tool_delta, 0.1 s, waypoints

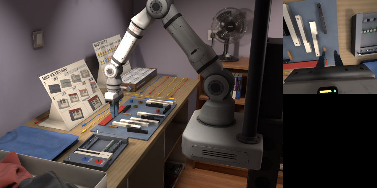R -128 626 1557, 0 100 -1, -38 -1 -93, 26. Base. Camera 718, 0 32 95, 100 0 0

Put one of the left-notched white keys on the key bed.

R498466509501500494500 B500500500
